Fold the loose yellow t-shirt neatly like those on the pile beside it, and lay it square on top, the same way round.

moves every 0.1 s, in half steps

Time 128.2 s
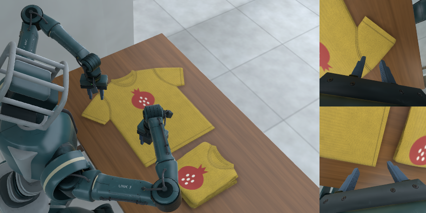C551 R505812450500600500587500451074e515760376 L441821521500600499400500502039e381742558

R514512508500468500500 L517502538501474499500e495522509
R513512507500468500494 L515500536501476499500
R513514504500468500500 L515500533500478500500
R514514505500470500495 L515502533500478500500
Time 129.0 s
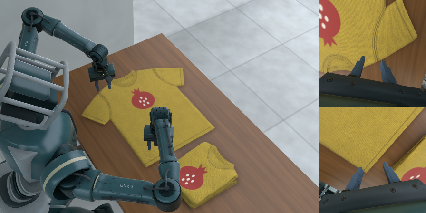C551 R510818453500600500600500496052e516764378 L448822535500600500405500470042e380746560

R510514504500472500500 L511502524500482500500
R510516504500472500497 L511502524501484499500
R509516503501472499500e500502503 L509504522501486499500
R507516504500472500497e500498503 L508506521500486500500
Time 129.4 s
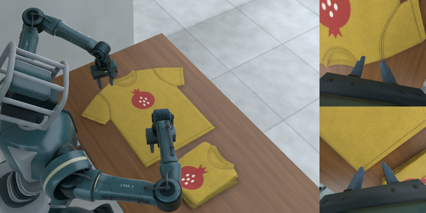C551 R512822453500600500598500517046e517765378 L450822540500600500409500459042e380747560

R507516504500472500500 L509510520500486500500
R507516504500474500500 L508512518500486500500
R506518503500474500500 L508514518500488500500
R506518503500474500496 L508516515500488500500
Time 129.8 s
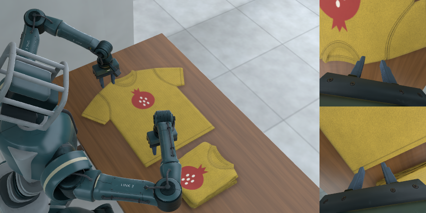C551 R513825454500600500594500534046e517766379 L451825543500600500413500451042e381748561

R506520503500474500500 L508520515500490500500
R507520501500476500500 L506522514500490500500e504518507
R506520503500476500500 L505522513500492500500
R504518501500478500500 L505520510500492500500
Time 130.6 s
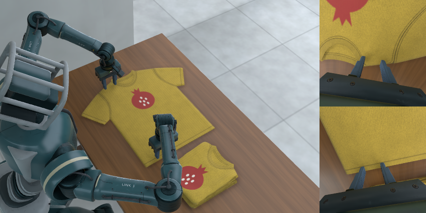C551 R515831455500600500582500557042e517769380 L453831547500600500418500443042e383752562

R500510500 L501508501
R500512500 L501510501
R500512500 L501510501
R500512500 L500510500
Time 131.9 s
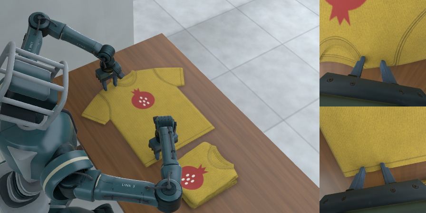C551 R515834455500600500582500557042e517770380 L453834547500600500418500443042e384753562

R500506500500500500495 L499506501500500500495
hold
hold
R500506500500500500497 L501506501500500500497
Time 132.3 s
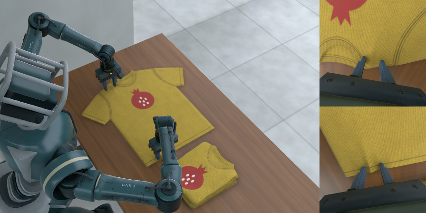C551 R515834455500600500582500557035e517770380 L453834547500600500418500443035e384753562

hold
hold
R500506500500500500497 L500506500501500501497
hold
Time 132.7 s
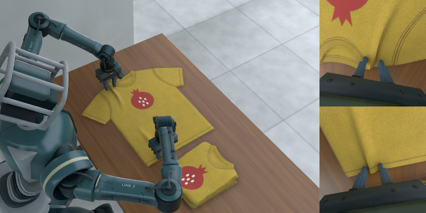C551 R515834455500600500582500557032e517770380 L453834547500600500418500443032e384753562

L499506501500500500500
R499506499499500501495 L499506501500500500495
hold
R500506500
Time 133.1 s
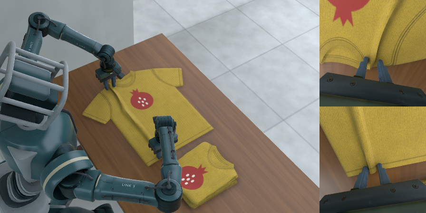C551 R515834455500600500582500557028e517770380 L453834547500600500418500443027e384753562

hold
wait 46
R500506500500500500495 L500506500500500500495
hold
hold
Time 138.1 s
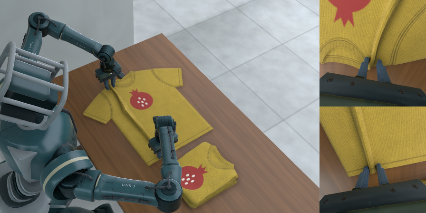C551 R515834455500600500583500557023e517770380 L453834547500600500418500443023e384753562

R500506500500500500497 L500506500500500500497
hold
hold
R499506499499500501497 L500506500499500501497
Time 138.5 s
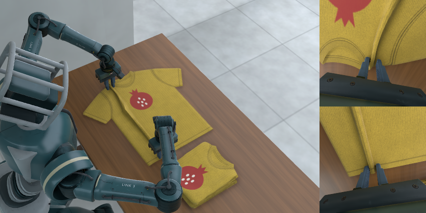C551 R515834455500600500583500556017e517770380 L453834547501600500418501443017e384753562

hold
hold
hold
R500506500500498500495 L499506501500500500495
hold
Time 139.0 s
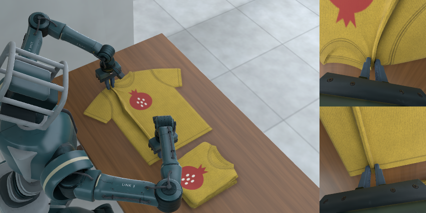C551 R515834455500600500582500557014e517770380 L453834547500600500418500443014e384753562

hold
L500506500501500501497
R500506500500500500495 L499506501501500501495
hold
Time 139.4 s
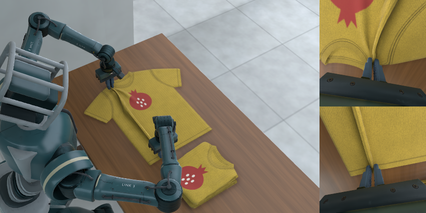C551 R515834455501600500582499557007e517770380 L453834547500600500418501443007e384753562

hold
hold
R500506497
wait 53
R500498497 L499498501
R501488496 L499490501
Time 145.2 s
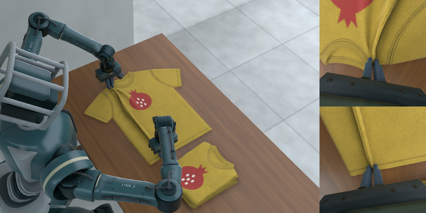C551 R515834455501600500582499557006e517770380 L453833547500600500418500443006e384753562

R503480497499500501495 L499480501500500500495
R501472499 L499472501
R500468500500500500500 L497468500
R499466499501500499500 L497466497
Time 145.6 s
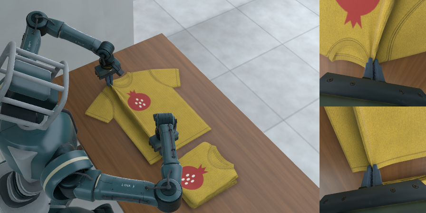C551 R515828454500600500582500557004e517768379 L452828548500600500418500443004e382752562

R497462497503500497500 L497460497501498499500
R496456496503500497500 L497456497503500497500
R494452497503500494500 L494452497503500494500
R494448495504500493500e495472490 L493450496504500493500e476480494
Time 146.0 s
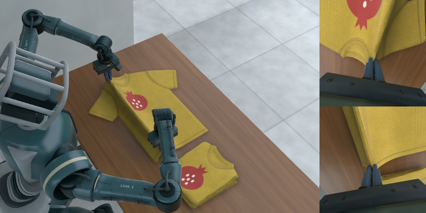C551 R515820454502600502582497557004e516765378 L452820547502600502418503443004e378749561

R494444495504500493500 L493444496507500493500
R493440493505500491500 L493438496507500493500
R491436495505500491500 L491434495505500491500
R491436495505500491500 L491436495505500491500
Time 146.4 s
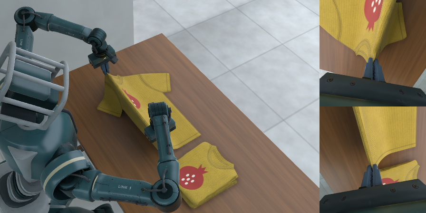C551 R513808453508600506582490557004e515759375 L450808546508600506418510444004e372745560

R496458496 L496460496
R499486499501500499500
L501500501
hold
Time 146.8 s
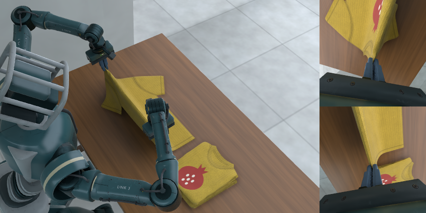C551 R512801452511599508582487556004e515757374 L450801546511599507418513444004e371744559

hold
L500500500501500499500
hold
R500500500501500499500
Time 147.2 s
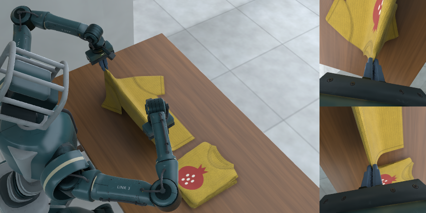C551 R512801452511599508582487556004e515757374 L450801545512599508418514444004e371744559

hold
hold
hold
R497470497501500496500 L496470499503500497500
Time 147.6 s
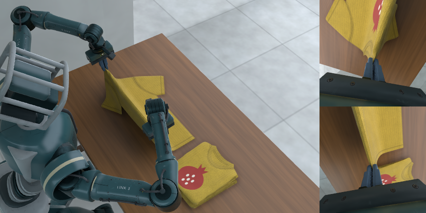C551 R512800452512599508581486556004e515757374 L450800546512599508418514444004e371744559

R493442493504500493500 L491442495504500493500e480482489
R487428491507500490500e488468489 L487430491507500490500
R485432489505500491500e488468489 L484432491507500493500
R485434489505500491500e490470490 L484434491507500493500
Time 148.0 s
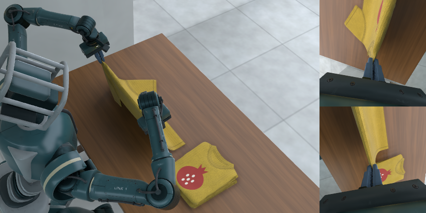C551 R510785451518598512580478555004e513752372 L447785544518598513420522445004e366741557

R484436488505500491500e490474490 L483436489505500491500
R481438488507500490500e488474492 L481438488505500491500
R480440487507500490500 L480440487505498491500
R478442485505500491500 L478442485508498491500
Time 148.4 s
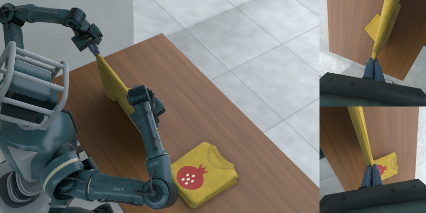C551 R506772448525595517578470554003e510746370 L443772541525595517422530445004e361738555

R478444485505500491500 L477444484508500491500
R477446484505500491500 L477446484505500491500
R475448482505500491500e480468484 L477448484505500491500
R474450481507500490500e472462477 L473448483507500490500
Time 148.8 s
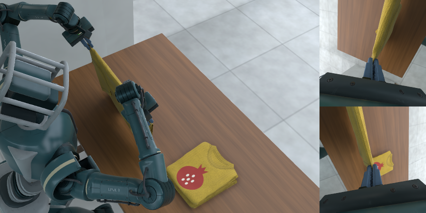C551 R501760444531593521576462553003e507740368 L438760538531593521424538447004e357736553

R468448478507500490500e474466478 L468448478507500490500
R464448474507500490500e470466477 L464446474507500490500
R459448473507500490500e467466474 L461448472507500490500e486500495
R457450470508500488500 L457450470507500490500e489502498
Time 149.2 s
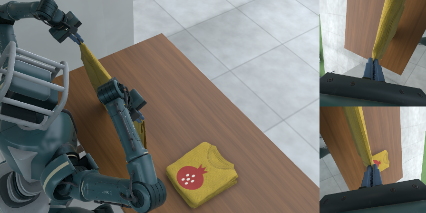C551 R493749439538589526573454550003e500733363 L430749532538589526427546449004e353735551

R457452470508500488500 L455452472508500491500e491500497
R458456469507500490500 L457456470508500491500e489498495
R459462470505500491500 L458462472505500491500e491498495
R462470476504500493500 L461470474504500493500e494500497
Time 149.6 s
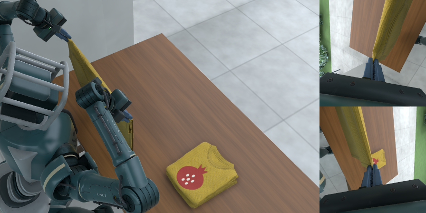C551 R485741433544585530570447548003e495729360 L422741526544585530430553452004e350735550

R465478479503500494500 L468478478505500494500e494498497
R472484480503500494500 L474486481504500496500
R477490481503500497500 L475488482503500497500
R478492485503500497500 L478492485503500497500
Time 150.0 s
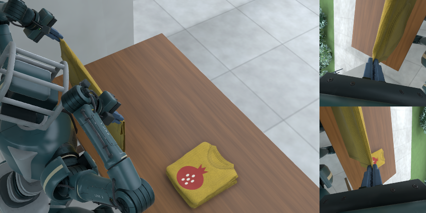C551 R478737429547582532568443547003e492726358 L416737522547582532432557453004e349735550

R481494488 L480494487503500497500
R484496488500500497500 L483496489e500502503
R485496489501500499500 L484496491501500499500e504502504
R491498495 Le503502503
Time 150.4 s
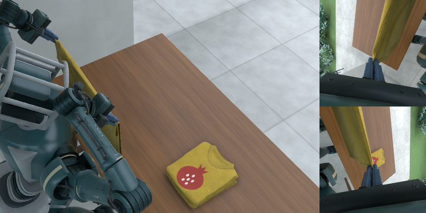C551 R474736426548581533567441546003e491725357 L412736519548581534433559454004e349735550

hold
L500500500
hold
hold
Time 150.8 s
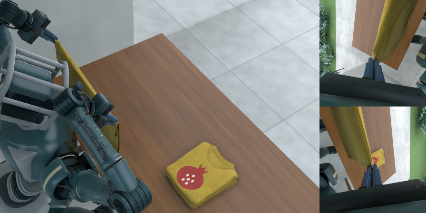C551 R474736426548581533567441546003e491725357 L412736519548581534433559454004e349735549

hold
hold
hold
hold
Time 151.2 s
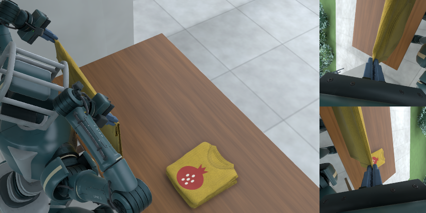C551 R474736426548581533567441546003e491725357 L412736519548581534433559454004e349735549

hold
hold
hold
hold
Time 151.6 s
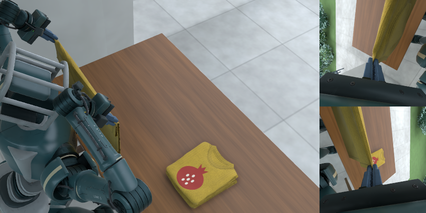C551 R474736426548581533567441546003e491725357 L412736519548581534433559454004e349735549

hold
hold
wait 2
R503502500 L501502501
R507516504 L509516505499500501500
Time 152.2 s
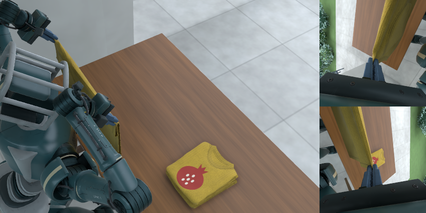C551 R474736426548581533567441546003e491726357 L412736519548581534433559454004e349735550

R515532511499500501500 L515532511
R522538515497500503500 L522538515497500503500
R523536516496500504500 L523536516497500503500
R527532517496500504500 L526534519496500504500
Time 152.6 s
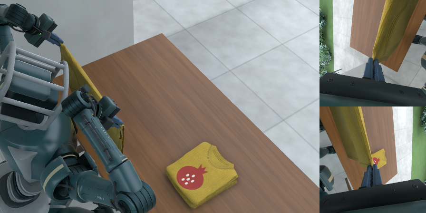C551 R478743429546583532568444547003e494729357 L416743522546583532432556453004e349739552

R532530522497500506500 L532530522496500504500
R536530523499500504500e513516501 L536530526497500506500
R538528524497500503500 L539528526499500504500
R539528526496500504500 L538528527499500504500
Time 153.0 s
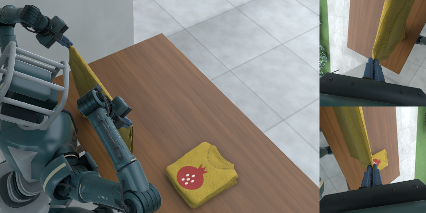C551 R485749433544585530570447548003e497732358 L422749527543585530430553452004e352741554

R541530530497500506500 L539530528496500504500
R542534528497500506500 L542534528496500504500
R541536527497500506500 L541536527496500504500e511506505
R541538527496500504500 L541540527497500506500
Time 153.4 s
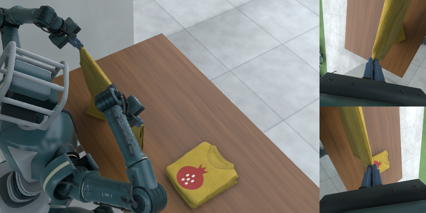C551 R494757440539588528572452550003e501736361 L432757533540588527428548450004e355743556

R542540528495500506500 L541542530496500507500
R543544530496500507500 L543544530496500507500
R543546530496500507500e515514514 L543546530495500506500
R542546528495500506500 L543546530495500506500
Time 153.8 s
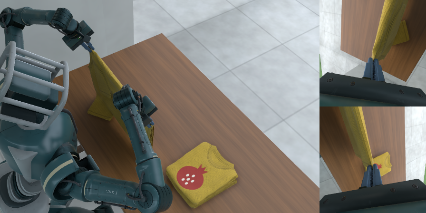C551 R502766445535590525574457551003e505740364 L440766539535590524426543449004e360745558

R541546530495500506500 L542548531496500507500
R542548531496502507500 L543548530496498507500
R543548530496502507500 L542546528496500507500
R543548530496500507500 L542548528496500507500
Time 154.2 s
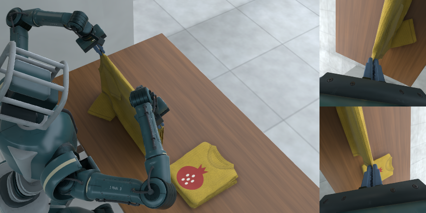C551 R513777453530593520577464553003e509744370 L450777546529593521423536447004e366747560

R542548528496500507500 L543548530495500506500
R543550530495500509500 L543550530495500506500e535504503
R543550530495500509500 L543550530495500509500
R543552530495500509500 L543552530495500509500
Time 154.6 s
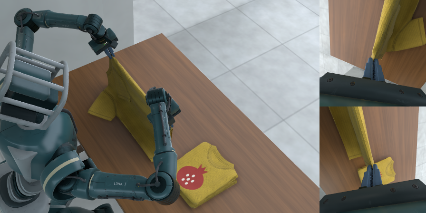C551 R522788459524596517579471554003e512748376 L459788552524596517421529446004e374748561

R542552528495500509500e511514535 L543552530495500509500
R543550530495500509500e510512536 L542550528495500509500
R542550528495500509500 L541550527493500507500
R539550528496500507500 L541550527493500507500
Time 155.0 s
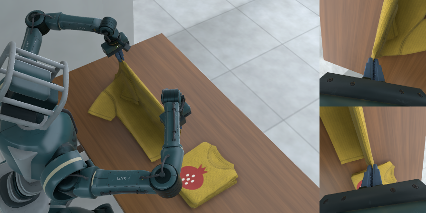C551 R531799465517598512581479555003e515752384 L468799558518598512420521444004e384751561

R539548528495500506500 L541550527496500507500
R541546527495500506500 L541548527496500507500
R539548526495500509500 L541548527496500507500
R538548527496500507500 L539548526495500506500
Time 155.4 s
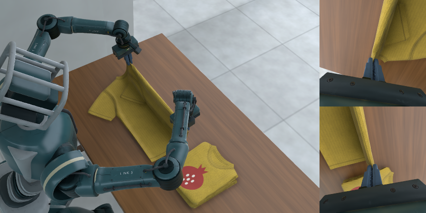C551 R540810471512599508582486556003e517757393 L477810564512599508419515444004e395755560

R538548527496500507500 L539548526495500506500
R536544526496500507500 L536546526496500507500
R535542524496500507500 L535542524496500507500
R530540523496500504500e494516547 L530538520497500506500
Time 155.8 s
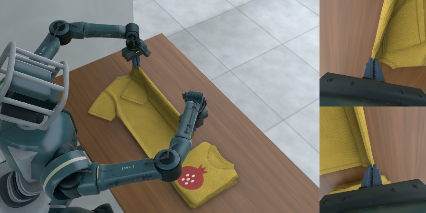C551 R547820476506600505582492557003e517762404 L485820570507600505418508443004e407760557

R526536519496500504500 L526534516496500504500
R522528515496500504500 L522530515496500504500
R519526512497500506500 L519526512497500506500
R516524512 L517524511499500504500
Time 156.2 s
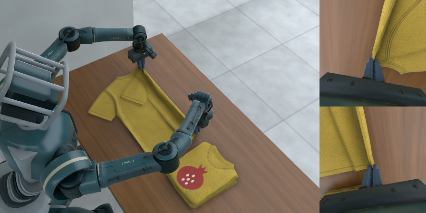C551 R552827480503600502582497557003e515766413 L490827573503600502418503443004e416765553

R515520511497500503500 L513522509497500503500
R512518508497500503500 L512518508497500503500
R507514507497500503500 L509514505
R503508503 L506508503
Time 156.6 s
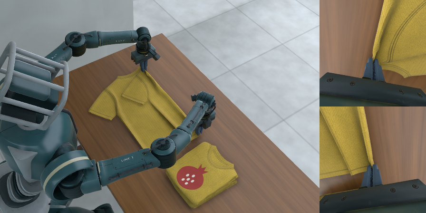C551 R555831482500600500582500557003e514769419 L492831575501600500418501443004e421768550

L501502501
L500500500499500501500
hold
hold
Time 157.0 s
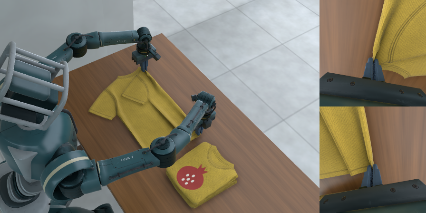C551 R555831482500600500582500557003e514769419 L493831575500600500418500443004e422769549

R500500500
R500500500500500500510 L499500501500500500510
R501500501500500500508 L500500500500500500507
R503500503500500500511 L501498501500500500511
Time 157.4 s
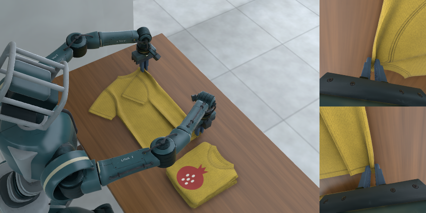C551 R555831482501600500582500557011e513769420 L492831575500600500418500443011e422769550

R503498503 L503498503
R503498503501500501514 L503498503500500500513
R503496503 L504496501
R504496501500500500506 L504494501500500500506
